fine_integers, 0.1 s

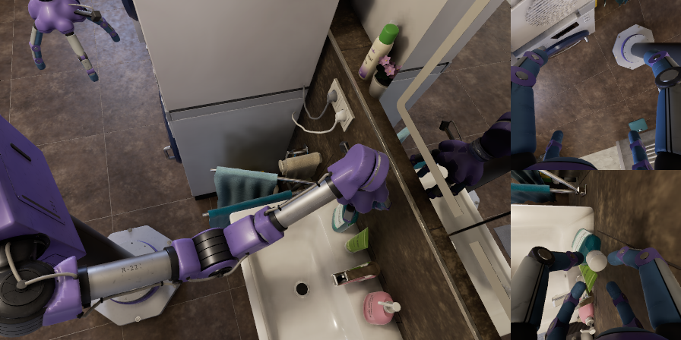R 804 -417 1112, 32 -10 -94, 43 -87 24, 62, tips 0 -41 179, 41 0 179, 0 41 179, -40 0 179. L 329 363 1219, 0 0 -100, 0 -100 0, 195, tips 0 110 179, 110 0 179, 0 -110 179, -110 0 179. Camera 333 -483 1958, 28 31 -91, 84 -54 7
80426,-41707,111197,28475,7082,4348,6209,0,-4108,17902,4054,-1,17899,2,4061,17899,-4020,-1,17903,32860,36331,121932,31413,8,2,19540,0,10978,17881,10987,0,17877,-1,-10987,17877,-10987,-1,17877

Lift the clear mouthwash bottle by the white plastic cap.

81252,-41973,108690,28457,7071,4384,6238,0,-4116,17901,4085,-1,17909,0,4095,17910,-4047,-1,17913,32863,36330,121930,31413,6,0,19540,0,10978,17881,10987,0,17877,-1,-10987,17877,-10987,-1,17877
